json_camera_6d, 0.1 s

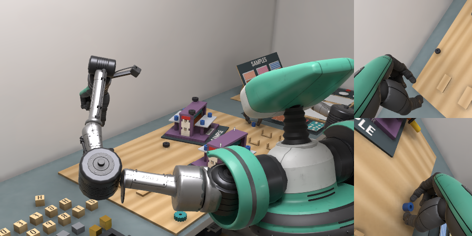R 331 18 1938, 13 83 55, -81 -23 54, 13, tips 15 27 124, 15 68 125, 6 44 74, -10 41 66, -22 39 59. L -234 4 1378, -3 93 37, 39 35 -85, 15, tips 15 -26 124, 15 -68 126, 7 -44 74, -10 -40 66, -22 -39 60. Base. Camera 1566, 2 -93 -37
{"right": {"position": [0.331, 0.018, 1.938], "rotation": [-0.575, 0.515, -0.636, -0.807, -0.229, 0.544], "gripper": 0.013, "thumb": [0.015, 0.027, 0.124], "index": [0.015, 0.068, 0.125], "middle": [0.006, 0.044, 0.074], "ring": [-0.010, 0.041, 0.066], "little": [-0.022, 0.039, 0.059]}, "left": {"position": [-0.234, 0.004, 1.378], "rotation": [0.921, -0.118, 0.370, 0.388, 0.347, -0.854], "gripper": 0.015, "thumb": [0.015, -0.026, 0.124], "index": [0.015, -0.068, 0.126], "middle": [0.007, -0.044, 0.074], "ring": [-0.010, -0.040, 0.066], "little": [-0.022, -0.039, 0.060]}, "base": [0.000, 0.000, 0.000]}

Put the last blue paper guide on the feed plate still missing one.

{"right": {"position": [0.331, 0.021, 1.939], "rotation": [-0.574, 0.515, -0.636, -0.808, -0.230, 0.543], "gripper": 0.008, "thumb": [0.015, 0.031, 0.124], "index": [0.015, 0.063, 0.125], "middle": [0.006, 0.043, 0.074], "ring": [-0.010, 0.041, 0.066], "little": [-0.021, 0.039, 0.059]}, "left": {"position": [-0.234, 0.004, 1.378], "rotation": [0.921, -0.118, 0.370, 0.388, 0.348, -0.854], "gripper": 0.015, "thumb": [0.015, -0.026, 0.124], "index": [0.015, -0.068, 0.125], "middle": [0.007, -0.044, 0.073], "ring": [-0.010, -0.040, 0.066], "little": [-0.021, -0.039, 0.059]}, "base": [0.000, 0.000, 0.000]}
